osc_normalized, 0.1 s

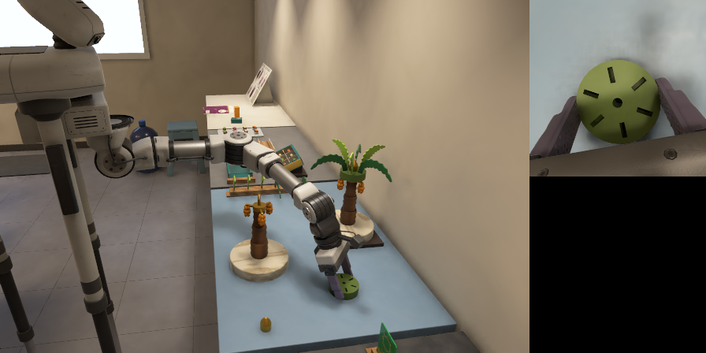R 720 -489 19, 23 -30 -92, -80 -60 -1, 76. Base. Camera 204 -1087 674, 39 82 -41, 90 -43 0

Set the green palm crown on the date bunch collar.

[-0.002, 0.002, 0.069, 0.000, -0.001, -0.014, -0.19, 0.000, 0.000, 0.000]
